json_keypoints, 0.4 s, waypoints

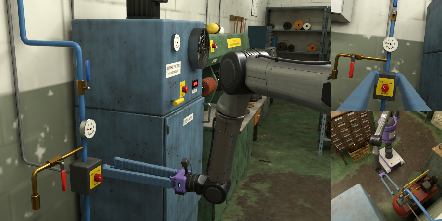R 915 -521 938, 100 1 1, 1 -100 0, 56. Camera 241 527 1465, 39 -89 -24, -92 -40 1
{"arm": {"points": [794.7, -523.0, 937.3, 914.2, -483.4, 938.3, 915.3, -559.2, 938.3]}}

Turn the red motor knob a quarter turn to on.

{"arm": {"points": [837.4, -520.1, 879.4, 957.5, -482.5, 879.5, 957.3, -558.3, 879.8]}}
